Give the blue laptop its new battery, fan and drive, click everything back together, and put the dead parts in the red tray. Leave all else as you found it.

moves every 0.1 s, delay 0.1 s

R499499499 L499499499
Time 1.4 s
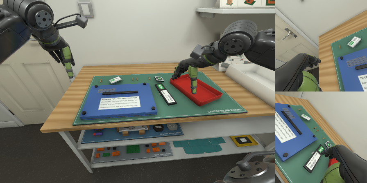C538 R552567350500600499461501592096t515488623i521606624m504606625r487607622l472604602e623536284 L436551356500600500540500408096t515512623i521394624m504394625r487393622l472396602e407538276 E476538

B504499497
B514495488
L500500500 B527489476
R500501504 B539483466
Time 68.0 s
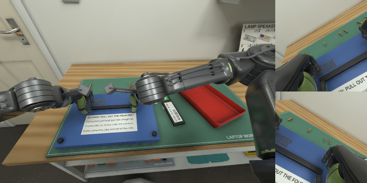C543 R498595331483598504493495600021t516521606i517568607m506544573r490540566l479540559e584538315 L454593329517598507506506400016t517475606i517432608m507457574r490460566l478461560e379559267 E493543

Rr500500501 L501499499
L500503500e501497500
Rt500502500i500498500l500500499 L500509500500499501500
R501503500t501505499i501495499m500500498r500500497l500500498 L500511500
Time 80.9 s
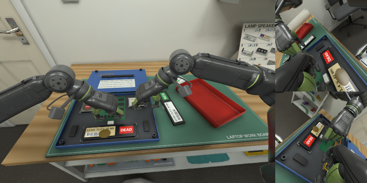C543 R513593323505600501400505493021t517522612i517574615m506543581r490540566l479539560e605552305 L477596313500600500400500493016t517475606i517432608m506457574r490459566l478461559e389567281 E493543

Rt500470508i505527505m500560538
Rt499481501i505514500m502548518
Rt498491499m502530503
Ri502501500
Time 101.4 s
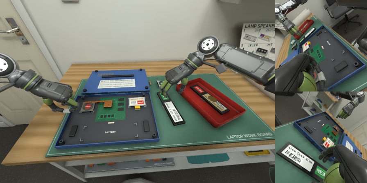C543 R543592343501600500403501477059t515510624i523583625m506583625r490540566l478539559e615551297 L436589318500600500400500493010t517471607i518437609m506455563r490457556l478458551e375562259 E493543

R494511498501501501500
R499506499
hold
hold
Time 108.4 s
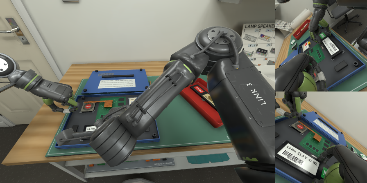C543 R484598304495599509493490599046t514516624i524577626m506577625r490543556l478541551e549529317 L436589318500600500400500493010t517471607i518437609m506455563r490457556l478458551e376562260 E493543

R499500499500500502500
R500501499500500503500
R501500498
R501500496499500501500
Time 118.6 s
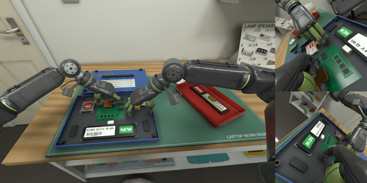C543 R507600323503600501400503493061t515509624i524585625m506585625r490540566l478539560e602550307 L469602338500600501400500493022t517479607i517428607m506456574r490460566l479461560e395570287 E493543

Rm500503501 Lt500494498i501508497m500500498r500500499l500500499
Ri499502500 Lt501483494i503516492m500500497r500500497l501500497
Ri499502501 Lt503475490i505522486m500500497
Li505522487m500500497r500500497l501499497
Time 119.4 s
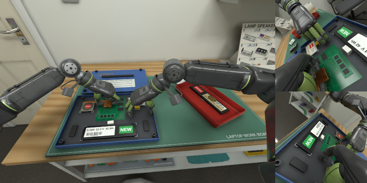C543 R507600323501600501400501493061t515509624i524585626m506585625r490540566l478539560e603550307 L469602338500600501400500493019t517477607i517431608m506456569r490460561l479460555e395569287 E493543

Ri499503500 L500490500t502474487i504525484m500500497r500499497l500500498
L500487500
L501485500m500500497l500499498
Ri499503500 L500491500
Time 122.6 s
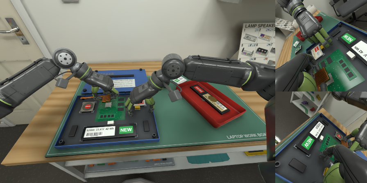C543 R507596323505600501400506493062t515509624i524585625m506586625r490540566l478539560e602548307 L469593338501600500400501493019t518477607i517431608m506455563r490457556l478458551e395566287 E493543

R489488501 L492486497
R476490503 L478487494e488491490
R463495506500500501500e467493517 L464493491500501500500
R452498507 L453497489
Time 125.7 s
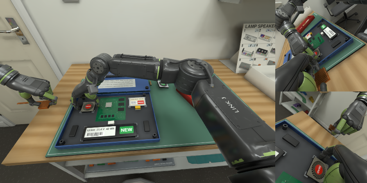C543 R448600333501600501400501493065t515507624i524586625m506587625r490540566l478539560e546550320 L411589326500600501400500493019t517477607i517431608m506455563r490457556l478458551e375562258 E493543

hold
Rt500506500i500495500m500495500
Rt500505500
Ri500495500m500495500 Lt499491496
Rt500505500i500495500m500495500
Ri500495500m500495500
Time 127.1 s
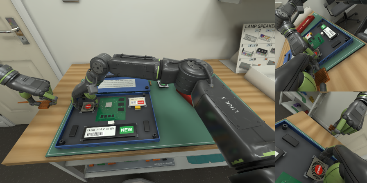C543 R448600333501600501400501493053t515513624i524580625m506581625r490541565l479539558e545550320 L411589326500600501400500493019t516477607i517431608m506455563r490457556l478458551e375562258 E493543

Rt501513499i499492500m500492499r500500497l501500497
Ri500492500r500500497
Rl500500498
Rr500500497l500500498
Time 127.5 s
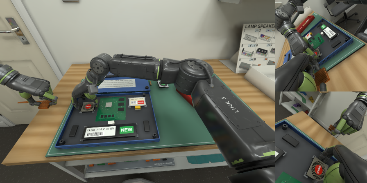C543 R448600333500600501400500493052t515513624i524580626m506580625r490540561l479540555e546550320 L411589326500600501400500493019t516477607i517431608m506455563r490457556l478458551e375562258 E493543

hold
R502500499r500501497l500501498
hold
R501499499
R501495499t500513499i499492499r500501499l500501499
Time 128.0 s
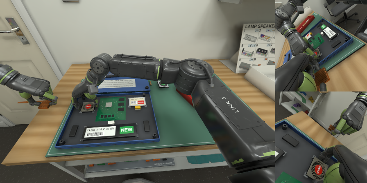C543 R448600333500600500400500493052t515513625i524580626m506580625r490541557l479541552e546550320 L411589326500600501400500493019t516477607i517431608m506455563r490457556l478458551e375562258 E493543

R502490499
R502480499500501500500
R507473500500502500500t500514498r499501499l500501499e504483499
R523477503500506500500e521483501
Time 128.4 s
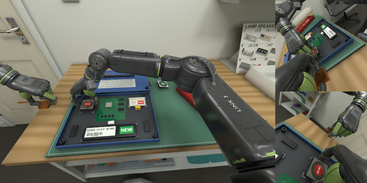C543 R448594333501600500400501494051t515513625i524579625m506579625r490542557l478541551e546548320 L411589326500600501400500493019t516477607i517431608m506455563r490457556l478458551e375562258 E493543

R540486506500511500500e541485501
R550493508500514501500e550487499
R552497508500515500500
R552499508500515500500
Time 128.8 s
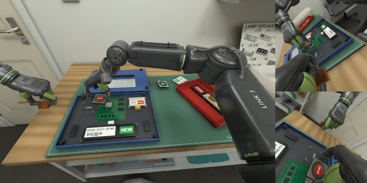C543 R466589336500600501401500511051t514513624i524579625m506579625r490543556l478542551e562541320 L411589326500600501400500493019t516477607i517431608m506455563r490457556l478458551e375562258 E493543

R552500507500514500500
R552499508500514500500
R552499508500515499500e543495484
R552499508500515499500e542494481
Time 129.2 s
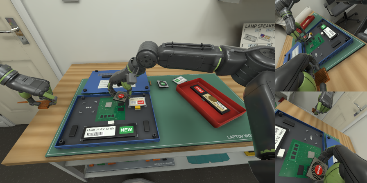C543 R488589340500600501406500533051t514513624i524579625m506579625r490543556l478542551e583539315 L411589326500600501400501493019t516477607i517431608m506455563r490457556l478458551e375562258 E493543

R551499508500514500500e541498479
R551499508499514500500
R552499508499515500500t502514498
R552499508500515500500
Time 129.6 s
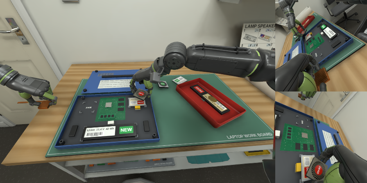C543 R511589344500600500415500553051t514513624i524579625m506579625r490543556l478542551e602539306 L411589326500600501400501493019t516477607i517431608m506455563r490457556l478458551e375562258 E493543

R552499508500515499500
R552499508500514499500e529504472
R551499508500514500500e527504471
R551499508500515500500e524507472
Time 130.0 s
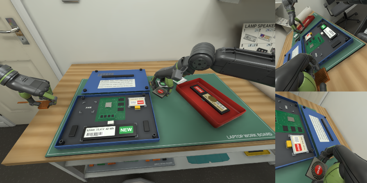C543 R534589347501600500430500571051t515513624i524579625m506579625r490543556l478542551e616541294 L411589326500600501400500493019t516477607i517431608m506455563r490457556l478458551e375562258 E493543

R552499509500515500500e521507472
R552499509500515500500
R550499508500514499500
R545499507500513499500
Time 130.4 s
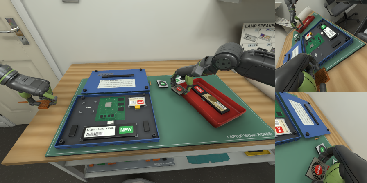C543 R557589351500600500448500585051t515513624i524579625m506579625r490543556l478542551e626545281 L411589326500600501400500493019t516477607i517431608m506455563r490457556l478458551e375562258 E493543

R538501506500511500500
R526505504500507500500
R515507502500504499500
R506504500
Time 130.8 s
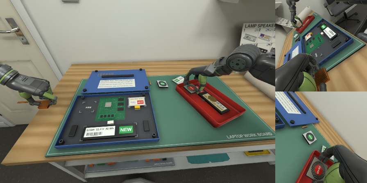C543 R571591354501600500460500592051t515513624i524579625m506579625r490543556l478542551e630548273 L411589326500600501400500493019t516477607i517431608m506455563r490457556l478458551e375562258 E493543

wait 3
Rt500513499
R499499500
hold
hold
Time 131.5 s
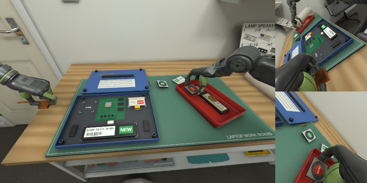C543 R572591354501600500461501592051t515512624i524579625m506579625r490543556l478542551e630548273 L411589326500600501400500493019t516477607i517431608m506455563r490457556l478458551e375562258 E493543

hold
R501503502501499501500
R501509504501498501500
R501517503
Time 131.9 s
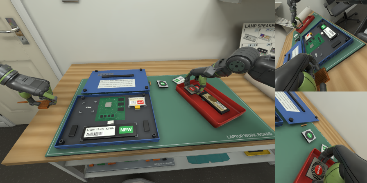C543 R572592355501600501460500592051t515512624i524579625m506579625r490543556l478542551e630549273 L411589326500600501400500493019t516477607i517431608m506455563r490457556l478458551e375562258 E493543

R501521501
R500518499
R500512499
R500506499
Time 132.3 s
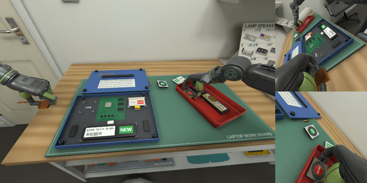C543 R572601355500600501459500591051t515512624i524579625m506579625r490543556l478542551e630550273 L411589326500600501400500493019t516477607i517431608m506455563r490457556l478458551e375562258 E493543

hold
hold
R500499500
hold
hold
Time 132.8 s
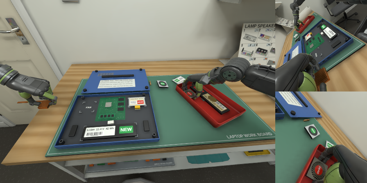C543 R572601355501600500459500591051t514512624i524579625m506579625r490543556l478542551e630551274 L411589326500600501400500493019t516477607i517431608m506455563r490457556l478458551e375562259 E493543

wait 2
Rt501509499i500496499m500496499 Lt501491496
Rt500502500i500499500m500499500
Rt500498500i500502500m500502500
Rt500496500i500504500m500504500
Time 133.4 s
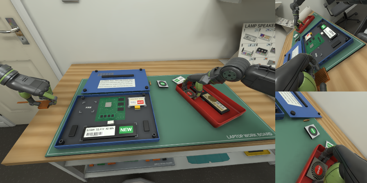C543 R572601356500600501459500591052t514512624i524579625m506579625r490543556l478542551e630551274 L411589326500600501400500493019t517477607i517431608m506455563r490457556l478458551e375562258 E493543

Rt500495500i500505500m500505500
hold
hold
hold
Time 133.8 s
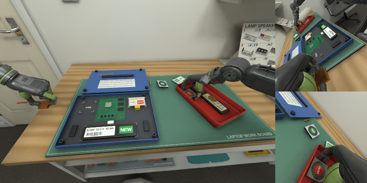C543 R572601356500600501459500591063t514507624i524584625m506585625r490543556l478542551e630551274 L411589326500600501400500493019t517477607i517431608m506455563r490457556l478458551e375562258 E493543

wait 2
R501498499
R501492499
R499483499501499500500t500501500i500501500m500501500r500499502l500499502
R496473501501495500500r500499504
R491470505501489500500t501502500r501497505l501498505
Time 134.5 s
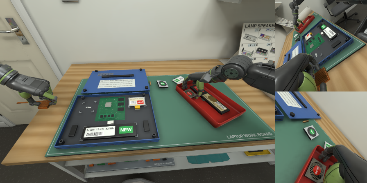C543 R572599355500600501459499591063t514506624i524585625m506585625r490542556l478542551e630550273 L411589326500600501400500493019t517477607i517431608m506455563r490457556l478458551e375562258 E493543

R482480511503479501500r500499506l501497504
R475493515504471502500l501498505
R473499516504468503500r500501503l501499504
R473499516503468503500r500500502l501500502
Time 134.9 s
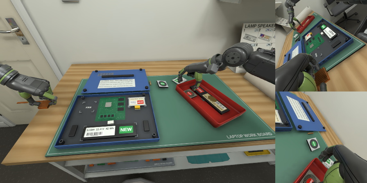C543 R566590359499600504439496579062t515508624i524585625m506585625r490540562l478539556e627548280 L411589326500600501400500493019t517477607i517431608m506455563r490457556l478458551e375562259 E493543

R473498517503468503500r500500502l500500501e476501534
R473498517503468504500e472502535
R474499516503468504500
R475499516502469504500
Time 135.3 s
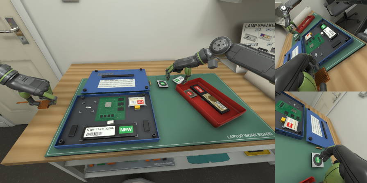C543 R552590368490599505407489535062t515508624i524585625m506586625r490540566l479539559e617549294 L411588326500600501400500493019t517477607i517431608m506455563r490457556l478458551e375562258 E493543

R477501515501472504500
R481504513501477503500
R489508508501486502500
R495509503501493501500
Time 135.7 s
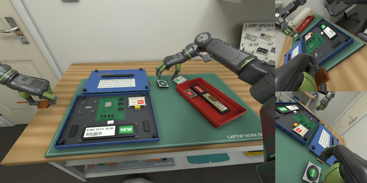C543 R542591374483599500402483494062t515508624i524585625m506586625r490540566l478539559e599552309 L411588326500600501400500493019t517477607i517431608m506455563r490457556l478458551e375561258 E493543

R500506501
R501501500
R501499499500500500500
hold
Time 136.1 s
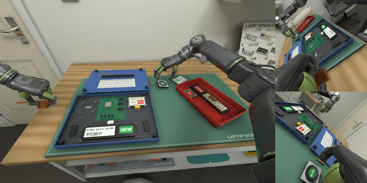C543 R540593375482598500402482488062t515508624i524585625m506586625r490540566l478539559e595554311 L411588326500600501400500493019t517477607i517431608m506455563r490457556l478458551e375562258 E493543

hold
hold
hold
R502499499
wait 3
R501504499500500498500t500496500i500504500m500504500
R502508498500500496500
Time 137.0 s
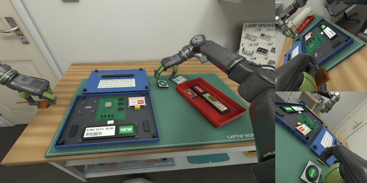C543 R540593375482598500402482488062t515508624i524585625m506586625r490540566l478539559e595554311 L411588326500600501400500493019t517477607i517431608m506455563r490457556l478458551e375562258 E493543

R501512498500500496500t500496500
R500515499500500497500e498502502
R499513499
R500509499
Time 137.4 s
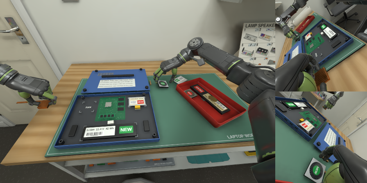C543 R541599375487599499402487488070t515504624i524589625m506589625r490540566l478539559e595555312 L411589326500600501400500493019t517477607i517431608m506455563r490457556l478458551e375562258 E493543

R500504499500500500500
hold
hold
hold
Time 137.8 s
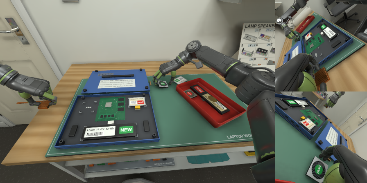C543 R541602375488599499402488488071t515504624i524589625m506589625r490540566l478539559e595556312 L411589326500600501400500493019t517477607i517431608m506455563r490457556l478458551e375562258 E493543

R501501499t500506500i500495500m500495500
hold
Ri500495500m500495500
Rt500506500i500495500m500495500
Ri500495500m500495500
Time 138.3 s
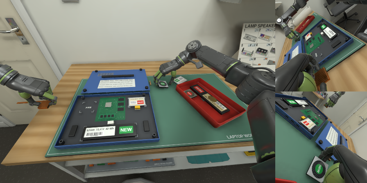C543 R541602375488599500401488488064t515505624i524584625m506584625r490540566l478539559e595556312 L411589326500600501400500493019t517477607i517431608m506455563r490457556l478458551e375562258 E493543

Rt500506500i500495500m500495500
Rt500506500i500495500m500495500
Rt500506500i500495500m500495500
Rt500502500i500495500m500495500
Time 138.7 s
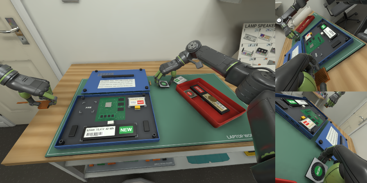C543 R541602375488599499401488488055t515507624i524578625m506578625r490540566l478539559e595556312 L411589326500600501400500493019t517477607i517431608m506455563r490457556l478458551e375562258 E493543

Ri500498500m500495500
Rt501507500m500498499
Rt501513500i499497499m500497499r500500498l501501498
Rt501518499i499495499m500496498r500500497
Rl501501497
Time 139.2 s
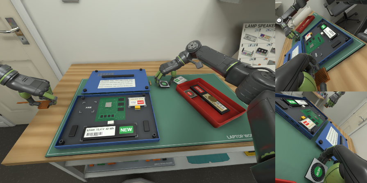C543 R541602375488599499401488488053t515507624i524575625m506575625r490540565l479539559e595556312 L411589326500600501400500493019t517477607i517431608m506455563r490457556l478458551e375562258 E493543

Ri500494499m500494498r500500497
Rr500500497l500500498
Rl500500498
Rr500500497l500500498
hold
Rr500501497l500501498
hold
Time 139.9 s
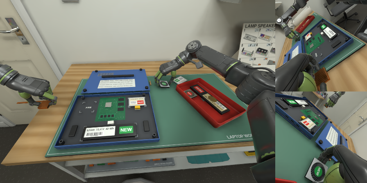C543 R541602375488599499401488488052t515508624i524575625m507575625r490541559l479540553e595556312 L411589326500600501400500493019t517477607i517431608m506455563r490457556l478458551e375562258 E493543

hold
Rr500501498l500501498
R500500499
R500498499
R500495499
R500487499
R500477499
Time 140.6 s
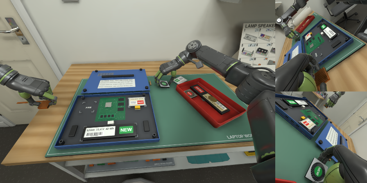C543 R541601375488599499402488488051t515509624i524575625m507575625r490542556l478542551e595556312 L411589326500600501400500493019t517477607i517431608m506455563r490457556l478458551e375562258 E493543

R492472495500500500500
R478474488500500499500 Lt499491497i501511495
R464481482500501498500e498487501
R455491478500501498500e497489500
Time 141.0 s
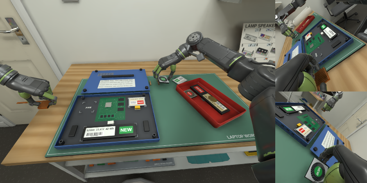C543 R536591373488599499401488488051t515509624i524575625m507575625r490542556l478542551e595551312 L411589326500600501400500493019t517477607i517431608m506455563r490457556l478458551e375562258 E493543

R451497476500501498500e492491503
R451499476500501497500
R451499476500501497500 L501498499
R450499476501501498500
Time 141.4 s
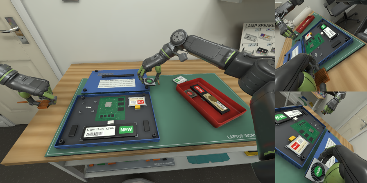C543 R515589364493600499401493489051t515509624i524575625m507575625r490542556l478542551e591546313 L411588326500600501400500493019t516477607i517431608m506455563r490457556l478458551e375562258 E493543

R451499476501501498500e477492508
R451499476500501498500e472488508
R451499476500501498500
R452500477500501498500
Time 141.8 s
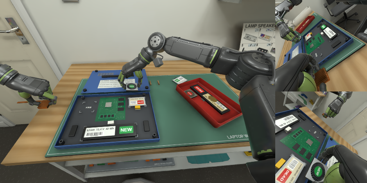C543 R493589354497600500400497491051t515509624i524575625m507575625r490542556l478542551e581543317 L411589326500600501400500493019t516477607i517431608m506455563r490457556l478458551e375562258 E493543

R451499477501501498500
R451499477501501498500e459487503
R451498476500501498500
R452498476500501498500
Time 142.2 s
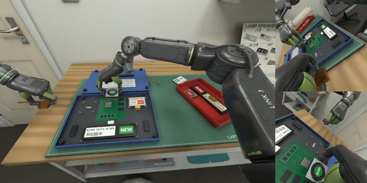C543 R471589344501600501400501492051t515509624i524575625m507575625r490542556l478542551e565539319 L411589326500600501400500493019t516477607i517431608m506455563r490457556l478458551e375562258 E493543

R456503478501501498500
R463510482501500498500e461500496
R475515488500500499500e471504497
R488516494
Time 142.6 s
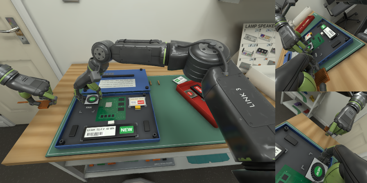C543 R453590335504600501400504493051t515509624i524575625m507575625r490542556l478542551e546537318 L411589326500600501400500493019t516477607i517431608m506455563r490457556l478458551e375562258 E493543

R497512498
hold
hold
hold
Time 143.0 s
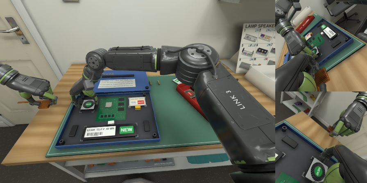C543 R448597333505600501400505493051t515509624i524575625m507575625r490542556l478542551e543539318 L411589326500600501400500493019t516477607i517431608m506455563r490457556l478458551e375562258 E493543

R500499499499500498500
R499499499497500496500
R499499499496500495500e487507498
R499499499496500495500
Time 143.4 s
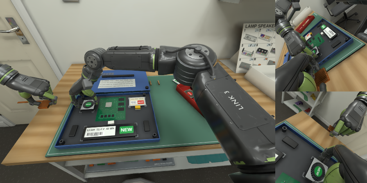C543 R448597333508600498401507493051t515509624i524575625m507575625r490542556l478542551e541539318 L411589326500600501400500493019t516477607i517431608m506455563r490457556l478458551e375562258 E493543

R499499500496500495500e486508497
R499499499497500496500e488510498
R500502499
R500503499
